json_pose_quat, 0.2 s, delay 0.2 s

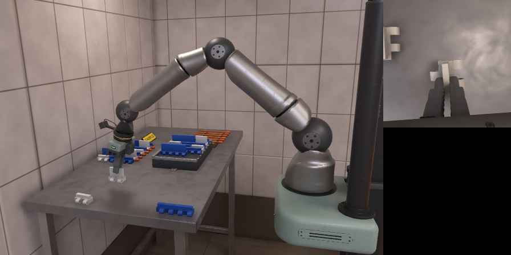R 694 20 83, 26 -2 -96, -7 -100 1, 7. Base. Camera 149 1017 507, 25 -94 -24, -97 -25 -2
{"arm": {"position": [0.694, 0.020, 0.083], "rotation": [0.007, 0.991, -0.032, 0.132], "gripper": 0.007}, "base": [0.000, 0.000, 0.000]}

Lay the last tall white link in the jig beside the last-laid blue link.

{"arm": {"position": [0.646, -0.049, 0.121], "rotation": [0.003, 0.991, -0.028, 0.133], "gripper": 0.000}}
